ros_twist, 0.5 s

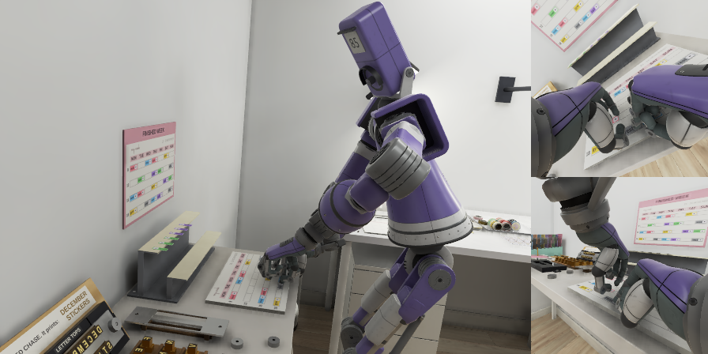R 324 278 21, 20 67 -72, 83 28 49, 0, tips 21 44 80, 17 47 124, 6 43 74, -10 40 66. L 340 310 27, 5 4 -100, -100 -7 -6, 10, tips 17 -30 106, 18 -65 108, 6 -43 74, -10 -41 65. Base. Camera 246 1287 519, 14 -97 -21, -98 -16 8

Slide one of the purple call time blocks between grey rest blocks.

right_twist: {linear: {x: 0.021, y: -0.076, z: 0.019}, angular: {x: 0.00, y: 0.01, z: -0.01}}
right_gripper: {position: 0.000}
right_thumb: {thumb_x: 0.000, thumb_y: 0.000, thumb_z: 0.000}
right_index: {index_x: 0.002, index_y: -0.004, index_z: -0.002}
right_middle: {middle_x: 0.000, middle_y: 0.000, middle_z: 0.000}
right_ring: {ring_x: 0.000, ring_y: 0.000, ring_z: 0.000}
left_twist: {linear: {x: 0.204, y: -0.066, z: 0.126}, angular: {x: -0.02, y: -0.02, z: 1.20}}
left_gripper: {position: 0.010}
left_thumb: {thumb_x: 0.000, thumb_y: 0.000, thumb_z: 0.000}
left_index: {index_x: 0.000, index_y: 0.000, index_z: 0.000}
left_middle: {middle_x: 0.000, middle_y: 0.000, middle_z: 0.000}
left_ring: {ring_x: 0.000, ring_y: 0.000, ring_z: 0.000}
cmd_vel: {linear: {x: 0.000, y: 0.000}, angular: {z: 0.000}}
